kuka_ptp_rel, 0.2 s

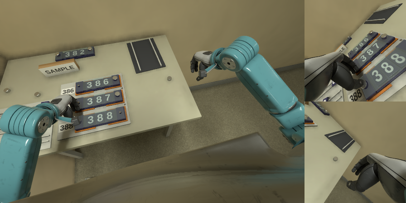R joints 14 42 -12 126 27 -84 31, 452 -291 97, -1 0 -100, 100 0 -1, 30, tips 15 24 124, 21 69 126, 4 69 125. L joints 7 24 -16 130 8 -86 26, 418 216 54, -1 0 -100, -100 2 1, 29, tips 15 -25 124, 21 -69 125, 4 -69 126. Torso joints 299. Base. Camera 134 -16 556, 46 -12 -88, -25 -97 0

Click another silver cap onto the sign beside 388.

R: PTP_REL {A1 0.02, A2 -0.03, A3 -0.06, A4 -0.01, A5 -0.05, A6 -0.01, A7 0.01}
R: GRIP(29.9)
L: PTP_REL {A1 -0.92, A2 0.28, A3 0.25, A4 1.69, A5 -0.06, A6 -0.78, A7 0.24}
L: GRIP(28.8)
